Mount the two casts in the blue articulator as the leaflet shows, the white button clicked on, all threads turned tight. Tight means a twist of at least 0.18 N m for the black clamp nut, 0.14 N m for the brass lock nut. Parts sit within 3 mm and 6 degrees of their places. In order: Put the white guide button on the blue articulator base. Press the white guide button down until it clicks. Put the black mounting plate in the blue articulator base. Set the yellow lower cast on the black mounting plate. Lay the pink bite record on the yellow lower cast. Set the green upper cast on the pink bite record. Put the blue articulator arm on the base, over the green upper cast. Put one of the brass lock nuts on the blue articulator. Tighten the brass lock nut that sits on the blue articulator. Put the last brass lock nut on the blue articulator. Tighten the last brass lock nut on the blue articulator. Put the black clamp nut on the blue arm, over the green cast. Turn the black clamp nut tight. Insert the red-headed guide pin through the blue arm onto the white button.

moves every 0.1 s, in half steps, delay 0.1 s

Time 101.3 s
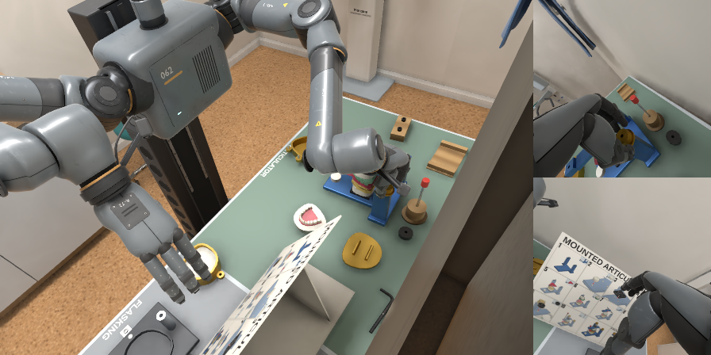C548 R448613316500600500569500427096t517487622i529606623m506607625r482607621e349563367 L546657375500600504435503424032t517478623i526429625m506429625r487460567e514594443

L500498500500462500500
L501502504
hold
hold
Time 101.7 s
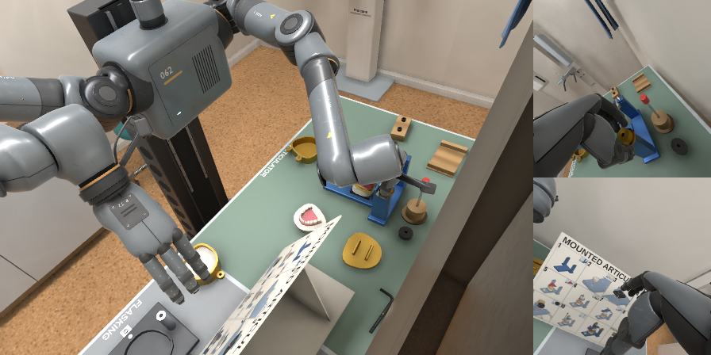C548 R448613316500600500569500427096t517487622i529606623m506607625r482607621e349563367 L545657375499600505455503411032t517478623i526429625m506429625r487460567e505597435

L500500502500502500500i500501500m500502500
L502500502500504500500t500494500i500505500m500506500
L502500502500508500500t500490500
L500500502500516500500t500494500i499505500m500506500
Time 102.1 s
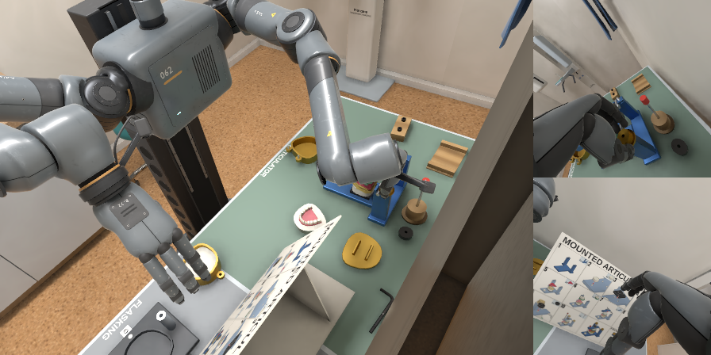C548 R448613316500600500569500428096t517487622i529606623m506607625r482607621e349563367 L546657375499600505453503412026t517475623i525432625m506432625r487460567e506596436

L500500500500536500500t500499500i499505500m500506500
L500500500500558500500i500501500m500501500e542462545
L500498502500582500500t501482494i499508497m500508496r500500498
L498498500500604500500t503465486i499515494m500515492r500500497e556446583
